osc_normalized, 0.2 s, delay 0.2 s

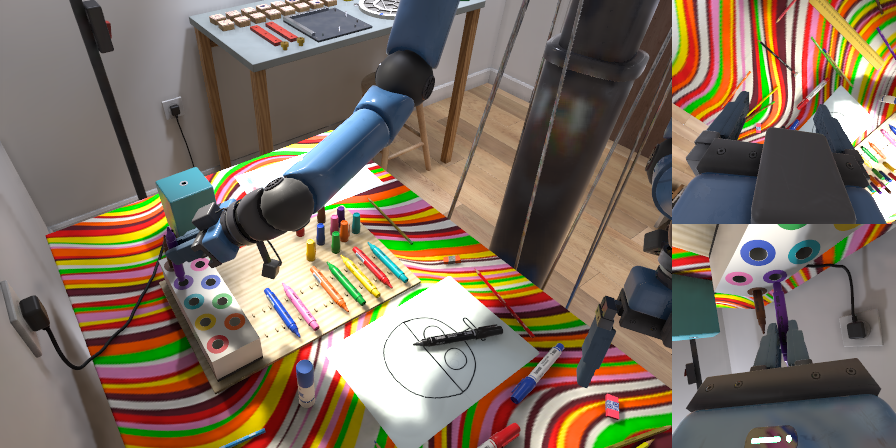R 640 -346 146, 44 -72 -55, 85 52 0, 14. L 507 281 249, 34 9 -94, 26 -97 0, 94. Base. Camera 905 205 711, -57 -47 -67, -64 77 0

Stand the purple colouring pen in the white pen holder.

[0.002, -0.002, -0.026, 0.028, 0.007, 0.002, 0.99, 0.000, 0.000, 0.000, 0.000, 0.000, 0.000, -1.00, 0.000, 0.000, 0.000]
